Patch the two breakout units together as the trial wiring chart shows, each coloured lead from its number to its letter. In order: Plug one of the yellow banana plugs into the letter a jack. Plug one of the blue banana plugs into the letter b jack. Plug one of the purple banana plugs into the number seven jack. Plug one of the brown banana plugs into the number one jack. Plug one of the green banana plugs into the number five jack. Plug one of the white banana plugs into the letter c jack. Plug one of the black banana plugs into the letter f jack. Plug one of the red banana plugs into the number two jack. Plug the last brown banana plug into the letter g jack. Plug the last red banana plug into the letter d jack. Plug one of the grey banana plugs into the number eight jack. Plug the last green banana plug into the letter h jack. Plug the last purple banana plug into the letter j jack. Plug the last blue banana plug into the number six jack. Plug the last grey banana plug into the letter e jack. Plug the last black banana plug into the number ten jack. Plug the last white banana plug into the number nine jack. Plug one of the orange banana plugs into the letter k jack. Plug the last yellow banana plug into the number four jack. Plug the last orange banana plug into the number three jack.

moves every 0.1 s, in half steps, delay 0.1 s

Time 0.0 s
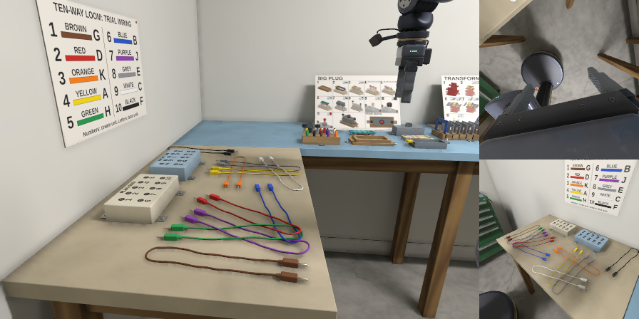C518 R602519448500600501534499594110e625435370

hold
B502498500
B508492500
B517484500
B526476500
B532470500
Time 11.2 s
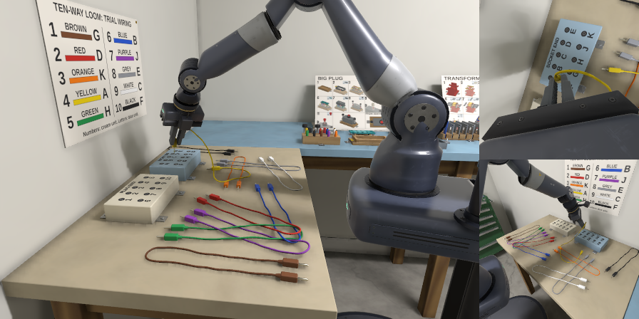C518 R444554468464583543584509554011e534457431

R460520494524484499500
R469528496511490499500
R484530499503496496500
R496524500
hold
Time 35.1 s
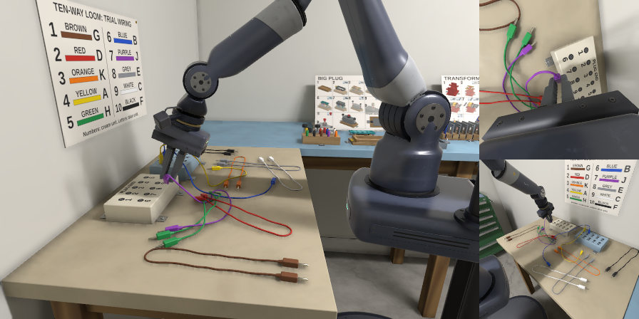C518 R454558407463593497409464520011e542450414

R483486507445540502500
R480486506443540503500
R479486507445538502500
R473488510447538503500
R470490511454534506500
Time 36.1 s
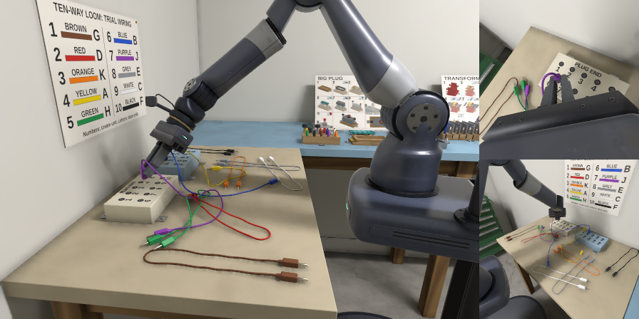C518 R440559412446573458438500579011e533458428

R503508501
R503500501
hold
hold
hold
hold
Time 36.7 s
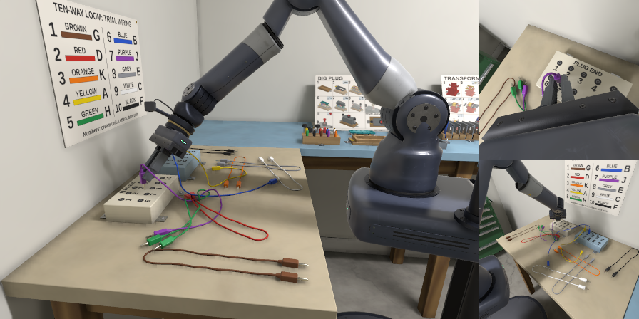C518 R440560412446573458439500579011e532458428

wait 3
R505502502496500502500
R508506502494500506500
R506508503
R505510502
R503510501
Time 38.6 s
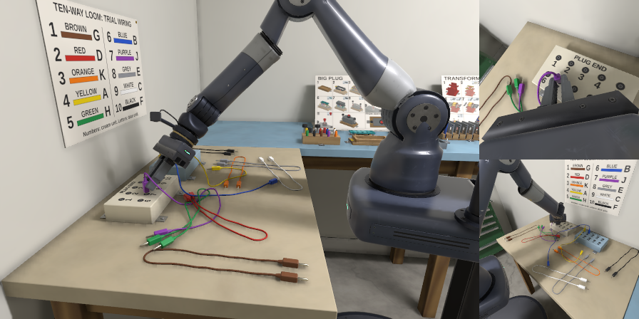C518 R441566412444570455438501579011e529462430

R500534500
hold
R500518500
R500508500
R500504500
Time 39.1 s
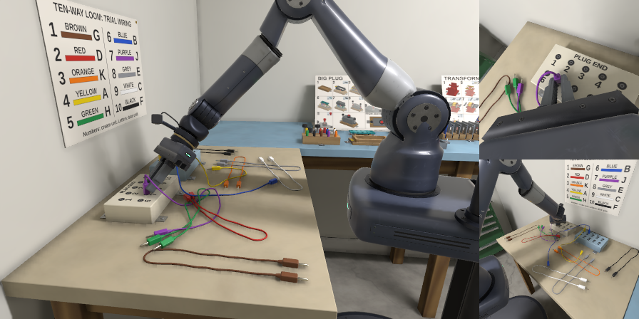C518 R441567412444570455438501579011e529462430

R501500502
R501498502
hold
hold
R501498502500500500513
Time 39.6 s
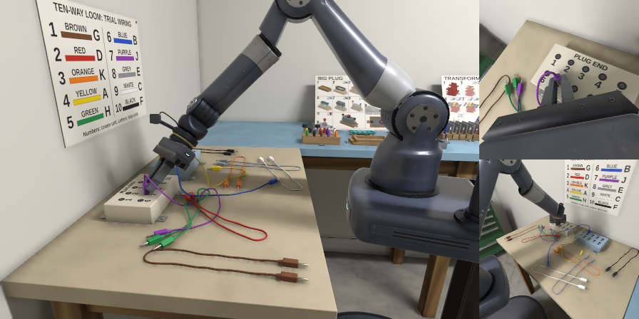C518 R441567412445571456438501579011e529462430

hold
hold
hold
R505492502
R514480506501502502500
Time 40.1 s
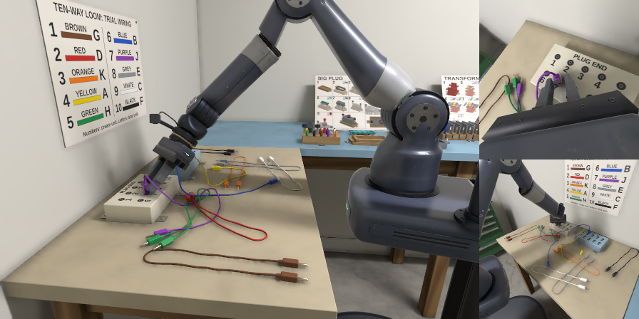C518 R441567413445571456438501579024e529462430

R525462509
R536448508499502503500
R547440500494504497500
R559440487482508487500
R566444474473510474500
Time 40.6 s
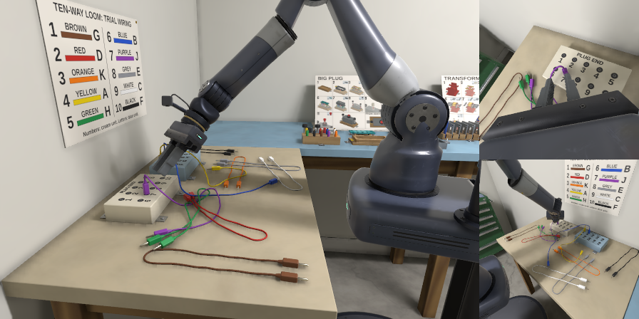C518 R450555413444570455441505581024e538453430

R573452459466510461500
R578464447465508451500
R579478440467506443500
R579490435473504437500
R575498433480502433500
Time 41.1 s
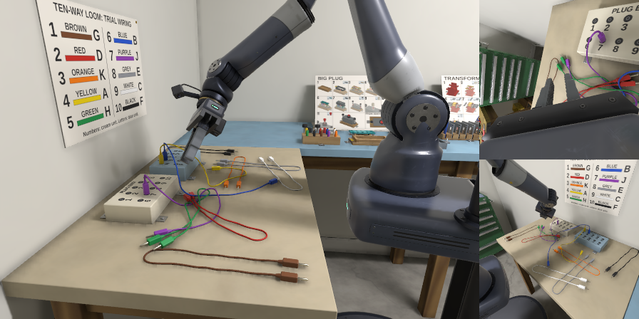C518 R471545398474573436463554576024e549446426

R574504434489502433500
R570506436497500431500
R570508436506498431500
R568510437514496432500
R566512438523494436500
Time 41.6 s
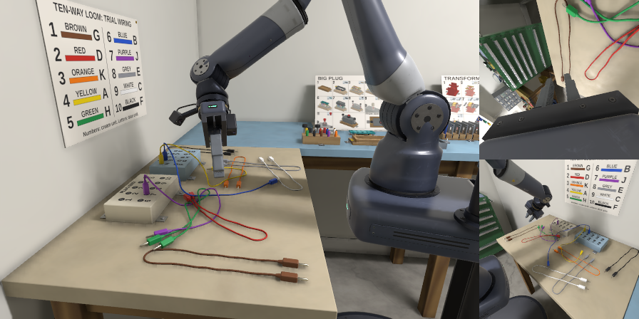C518 R490547380521575437503564577024e543449419

R564516441529494439500
R560524446535494443500
R553532451541492449500
R545540458545492453500
R539548466545494458500
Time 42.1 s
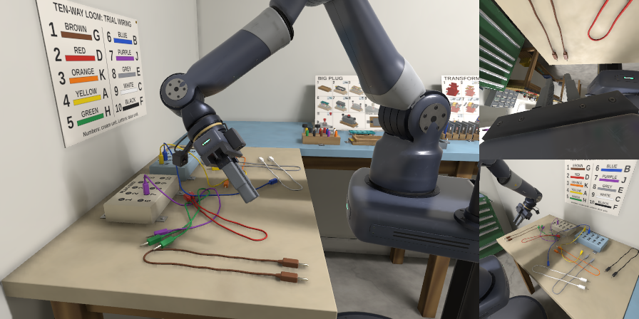C518 R505555366562570465522527594024e532460403

R529554478539496466500
R518556486526498477500
R511548492515498485500
R507540496507498492500
R504526500
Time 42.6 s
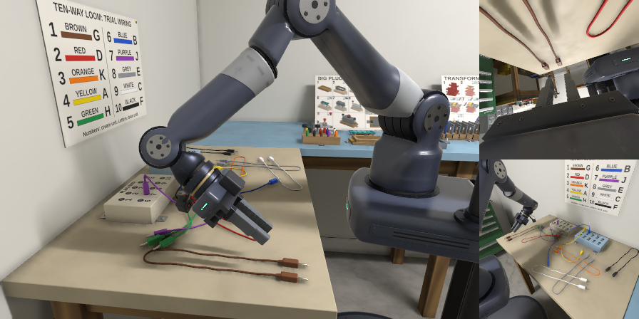C518 R509569362577562482522500597024e523475393

hold
hold
hold
R512508501499500503500
R525518500500498504500
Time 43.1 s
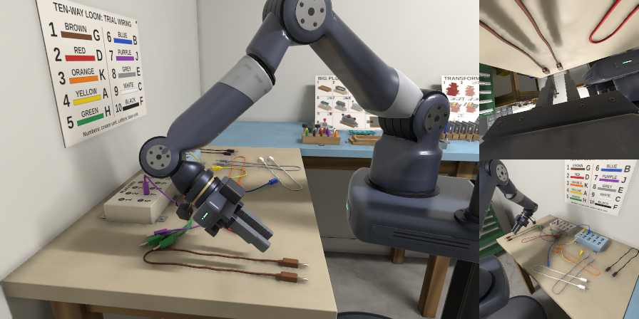C518 R510571362577562482522500597024e522476393

R534526500501496506500
R538530498501498506500
R532528497500498504500
R525522496500498504500
R515516499
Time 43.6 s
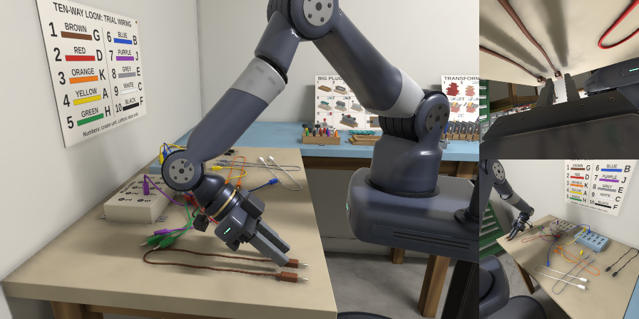C518 R518578361574565485520500598024e524474390

R509510500
R505506502
hold
hold
R503500501500500500476
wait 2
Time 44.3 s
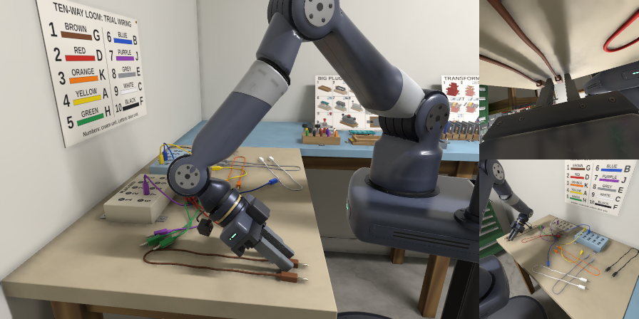C518 R519580360574566485520500598024e524475390

hold
hold
hold
R502490504499500503500
R498472505498500505500
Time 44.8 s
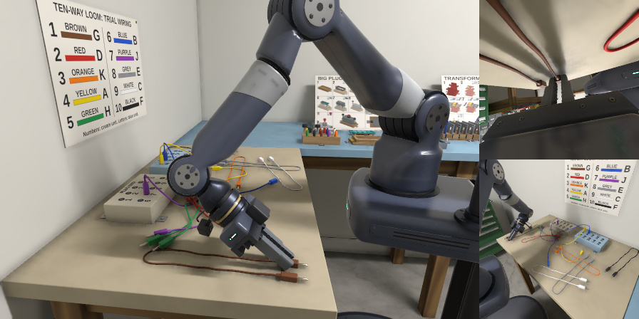C518 R519580360574566485520500598011e525474390

R489450508496502514500
R475436513493502526500
R456430523492502540500
R436428534492502554500
R416432542494502565500
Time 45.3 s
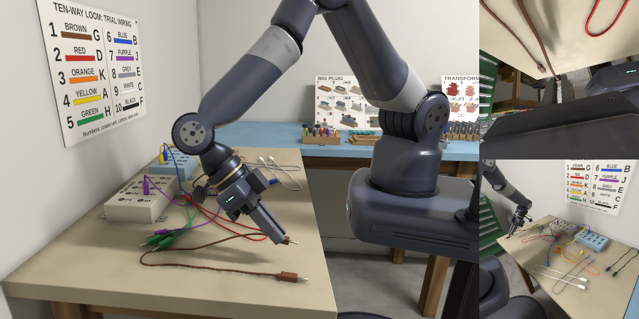C518 R511565364556581480520510597011e538456399

R400438551496502570500
R390448556498500569500
R382454558502498567500
R374462562505498565500
R374468562509498563500
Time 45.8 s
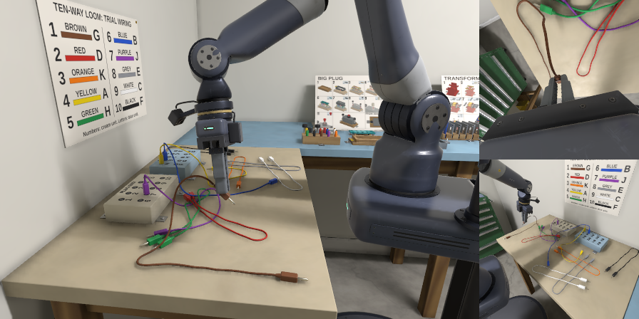C518 R482550379498598478509522597011e552444409

R373476563513496559500
R373484563516494555500
R374494562516494551500
R382500558515494546500
R397514553515494537500
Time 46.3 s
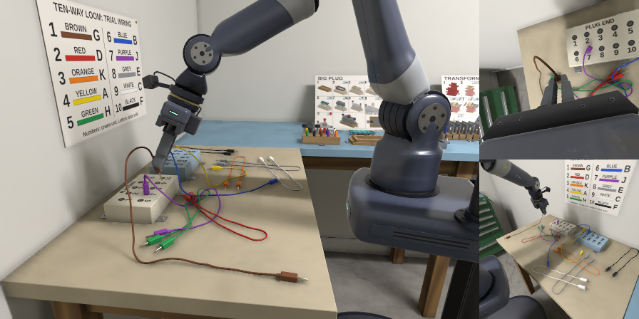C518 R448545396451586488496511599011e545448413

R412530544515494528500
R434544533511496517500
R459556522
R482556512502500499500
R496544505503500496500
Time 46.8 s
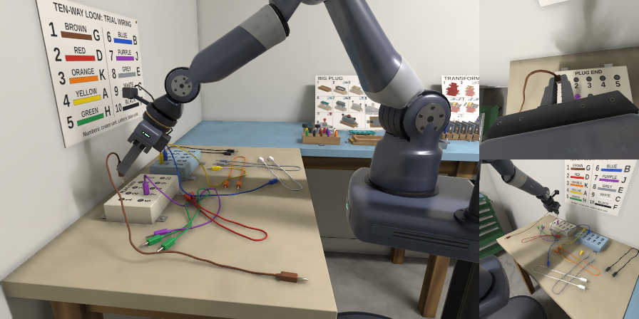C518 R429555405437578494491500600011e533458414

R501528502
R502512499499500498500
hold
hold
hold
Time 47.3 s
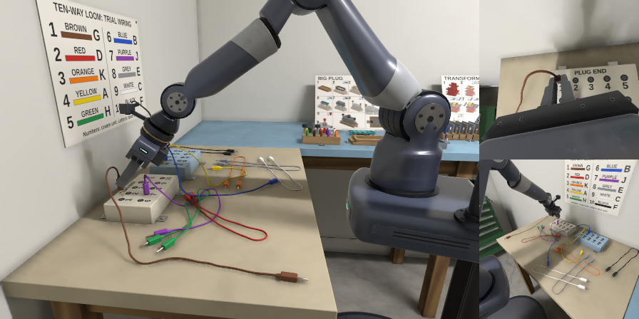C518 R429560405439579494491500600011e530460414

hold
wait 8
R501500502499500507500
R500500500499500514500
R500502500498500513500
R501504502
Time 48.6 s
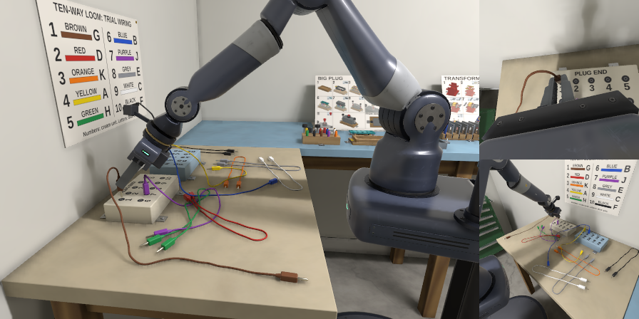C518 R429561405433574494491500600011e530460414

R501508502
R503510501
R503510501
R503510501
R501508502
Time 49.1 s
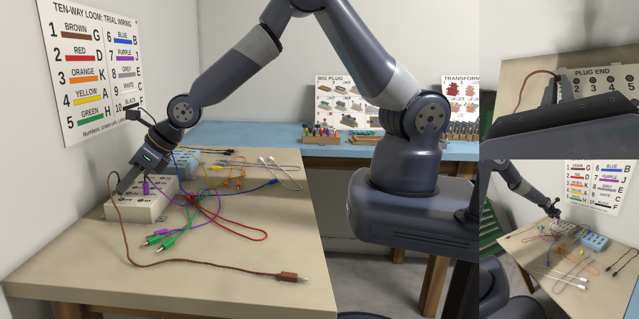C518 R429563405433574493491500600011e529461414

hold
R501506502
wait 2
R501514502
R501524502
R501530502
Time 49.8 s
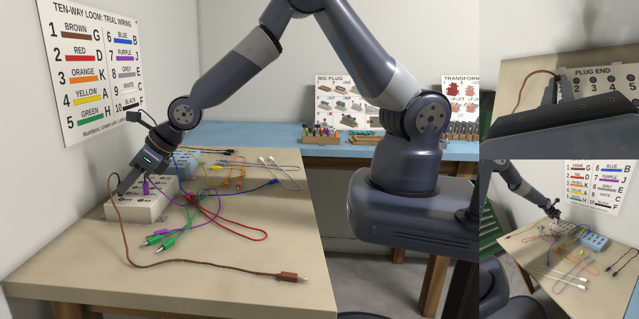C518 R429564405433574493491500600011e529462414

R502532504
R501534502
hold
R502518504
R502508504
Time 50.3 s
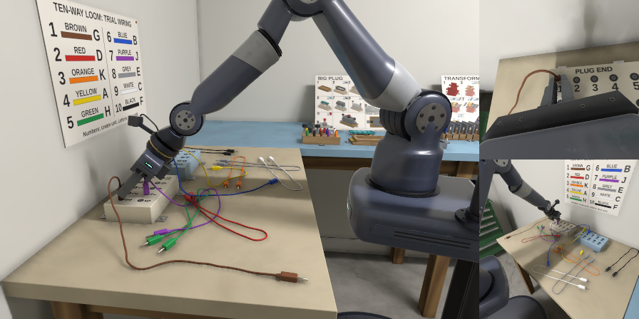C518 R428566405432573493491500600011e528463414

R502502504
R504500503
R504498503
hold
hold
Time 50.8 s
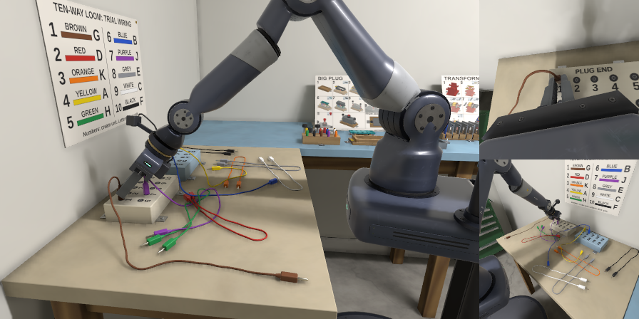C518 R428566405433574493491500600011e528463414

R504498503500502500513
hold
hold
hold
R505490502
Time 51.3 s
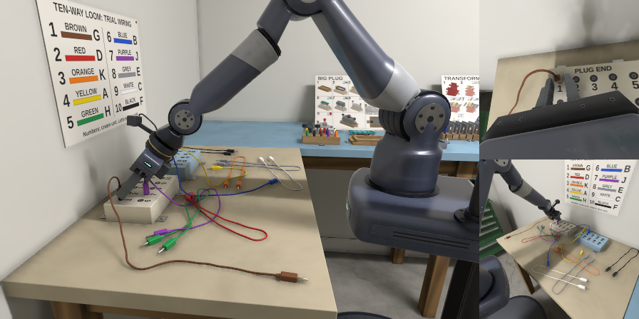C518 R429566405433574494492500600024e528463414

R513478502
R523464501
R536450499499500503500
R540444495492504502500
R538450491482514496500
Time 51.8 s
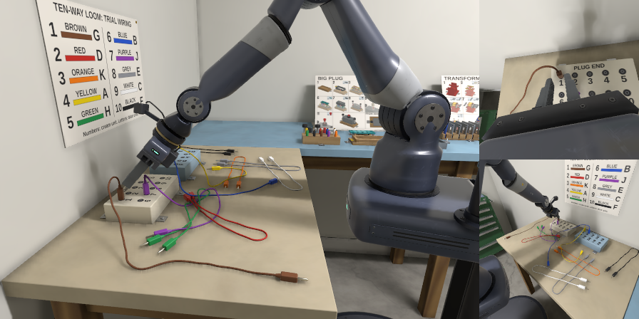C518 R435556404432573493493503600024e536455414

R536462490473522492500
R530474489468526487500
R529478487462532484500
R532480483456536480500
R536486479450538479500
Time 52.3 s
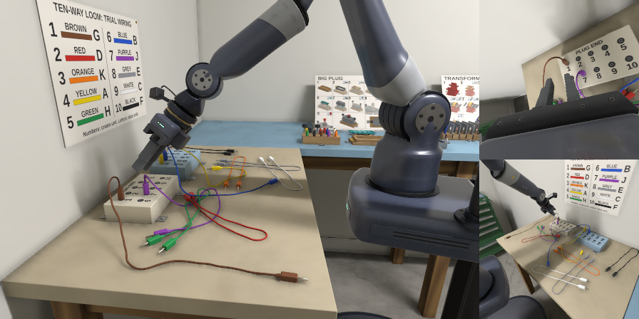C518 R443549400439578486521533592024e544448415

R535490477449538477500
R535494477449538473500
R534496475451536472500
R534502475451536472500
R533506476452534469500
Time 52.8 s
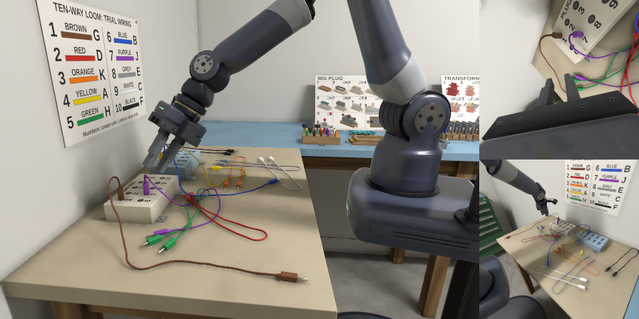C518 R452548394450581468560559555024e547446417

R531510477451534467500
R529516478453534466500
R528520481454534465500
R525522482453534464500
R521524484455532463500
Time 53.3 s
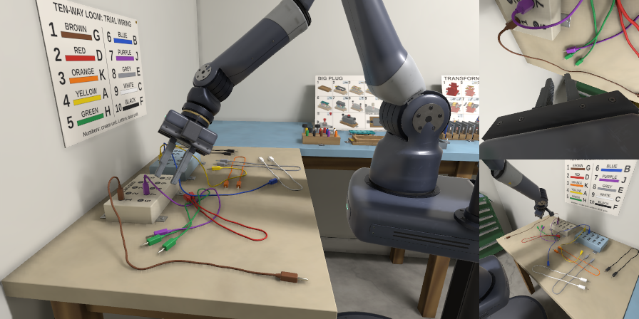C518 R459552388461576449586551510024e544448419

R518528488455532463500
R518532488457532462500
R515534490460530463500
R511538492468524469500
R511544494476518476500
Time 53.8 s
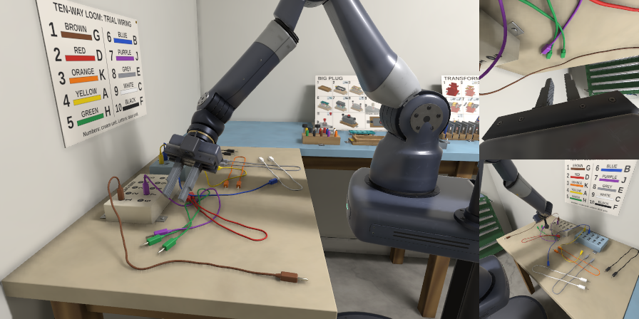C518 R463562384468564430594511468024e533457423

R509544495486510482500
R504538498494504489500
R503524501
hold
R503500501500498500500
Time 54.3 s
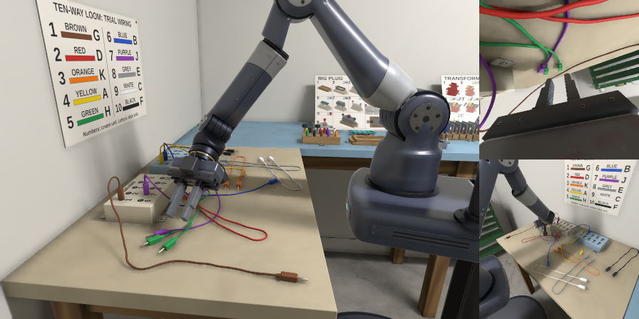C518 R464570384470562427593500462024e528463424

hold
R503498501500500500500
R502502495
R499510485502500499500
R496520475504500498500
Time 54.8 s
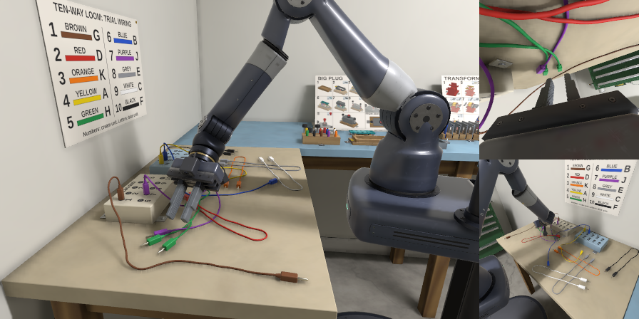C518 R464572382471562427593500463024e527464423

R495524469504502498500
R493524470504502498500
R494522476504502498500
R496518484
R498512492
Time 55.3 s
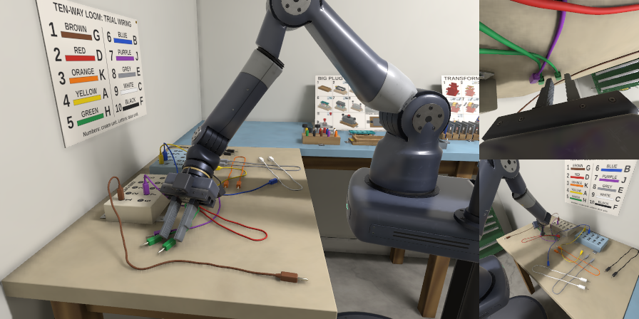C518 R462578375471565430592499462024e523468418

R501506497
R502502499
hold
hold
hold
R503498501500500500476
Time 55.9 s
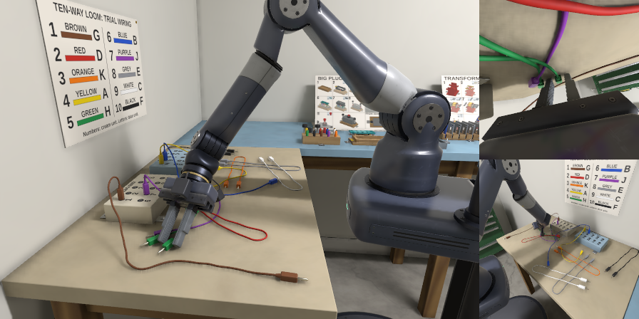C518 R462579374471565430592499462024e523469417

hold
hold
hold
hold
hold
R502486504501500502500
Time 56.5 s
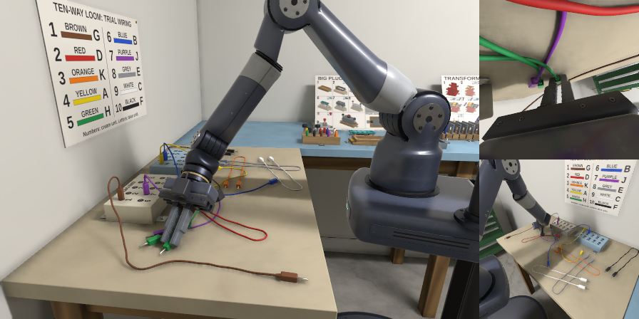C518 R462579374471565430592499462011e523469417

R500468504500500504500
R498450510503496510500
R495434516510488515500
R490424528523480517500
R483420541535472522500
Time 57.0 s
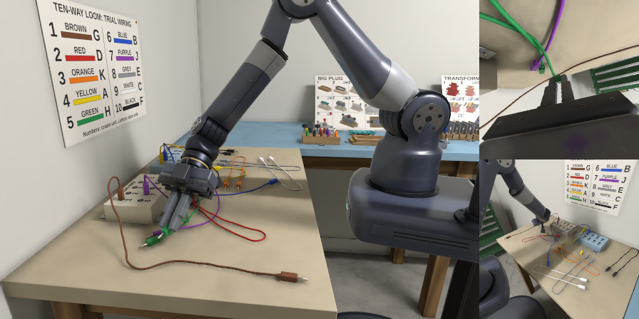C518 R461568377470567432594509468011e531459418

R477424555545468526500
R472428567554468526500
R468434576560470523500
R463442583561474522500
R459452590565478520500
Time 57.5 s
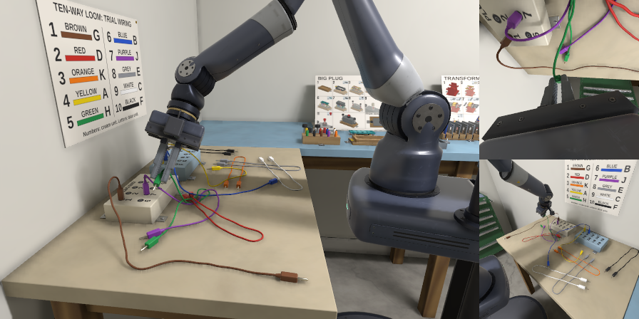C518 R453548393469586460593536506011e542450419

R459460594568482518500
R459470597569484515500
R456480600569486511500
R455496599570486508500
R455512599571486505500
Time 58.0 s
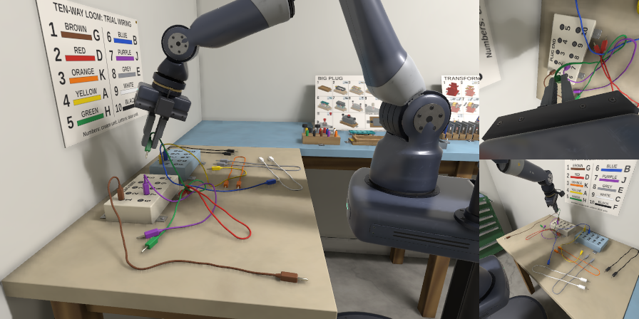C518 R441540419460591510584532543011e541451417

R460534587564486500500
R471554565554488494500
R483564545539490493500
R491566525521494493500
R498556513508498494500
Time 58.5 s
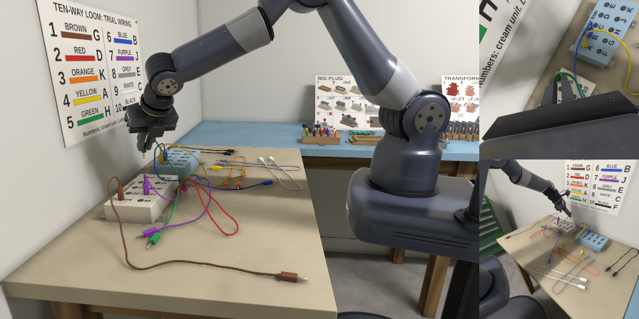C518 R433550436459579546579506561011e530460415

R503546505503500494500
R505530504502500495500
hold
hold
hold
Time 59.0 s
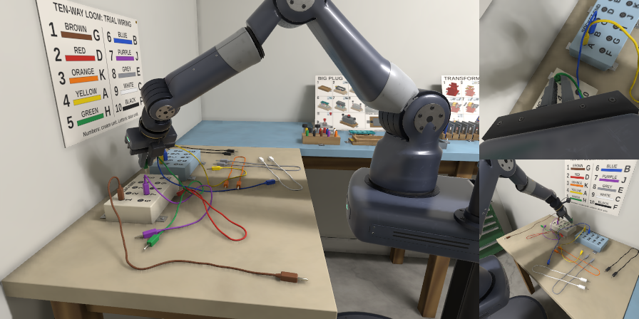C518 R432560438462579549579500562011e525466415

hold
hold
hold
hold
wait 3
R500502500502500504500
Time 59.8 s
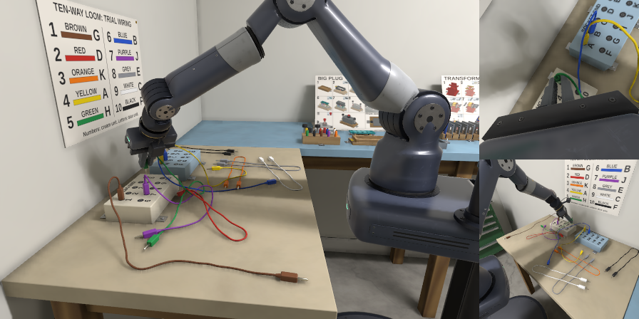C518 R432560438462579549579500562011e525466415

R500504500506500506500
R500506500
R503506501
R503508501
R503510501
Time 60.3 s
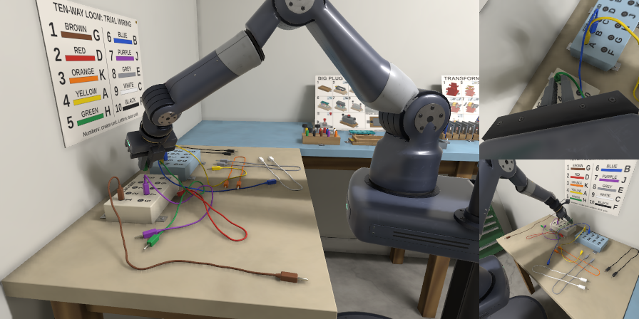C518 R432562438460576551579500562011e524467414

R503512501
R503512501
R503514501
R501506502
hold
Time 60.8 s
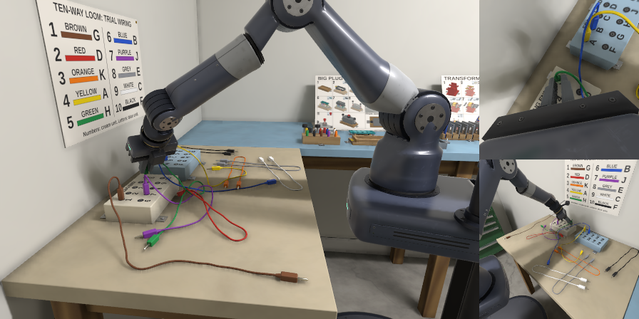C518 R432564438460576551579500562011e523468414

hold
hold
R501510502
R501518502
R501524502
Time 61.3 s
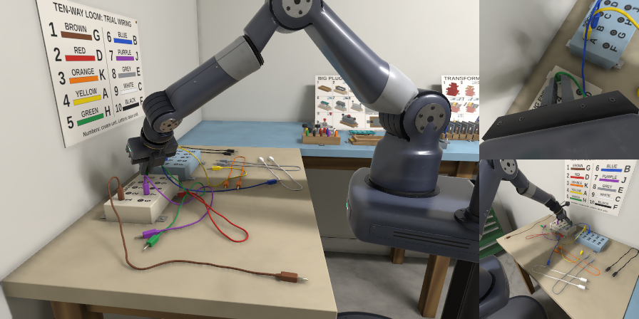C518 R432565438460576551579500562011e523469414

R501532502
R501534502497500499500
hold
R501518502
R501508502
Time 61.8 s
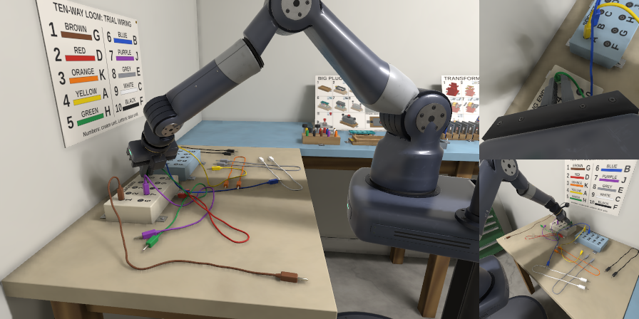C518 R432567438459575552579501561011e522470413

R501504502
R501500502
R501498502
hold
hold
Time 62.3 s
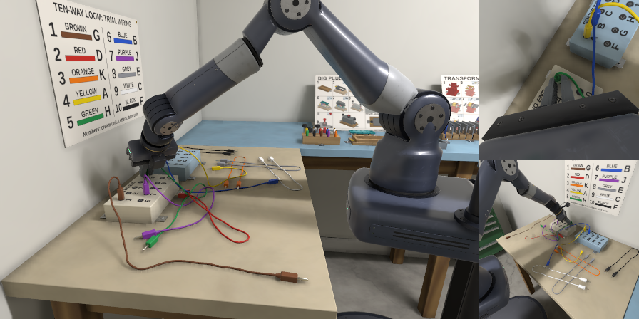C518 R432567438460576551579500562011e522469414

R503498501500500500513
hold
hold
hold
R506492499
